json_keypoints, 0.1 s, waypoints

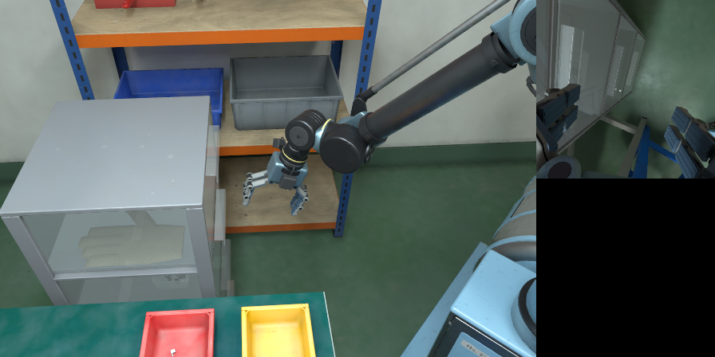R 438 -679 666, 24 -24 -94, -67 66 -34, 120. Camera 1043 -136 1513, -54 -49 -68, -67 75 -1
{"arm": {"points": [409.8, -649.8, 779.3, 484.9, -725.3, 690.2, 391.6, -632.4, 642.7]}}

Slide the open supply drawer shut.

{"done": true}
